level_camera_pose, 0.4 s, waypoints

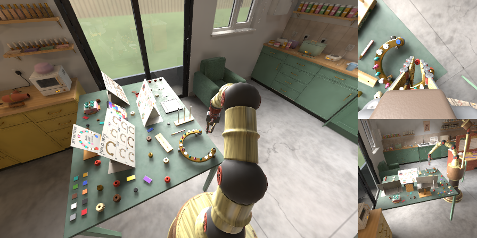R 240 796 646, 0 100 1, 96 0 -29, 16. Base. Camera 950, 0 72 70, 100 0 0
R560699412500600501596500471016 B500500500

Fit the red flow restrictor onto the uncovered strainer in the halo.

R569704385500600501593500463011
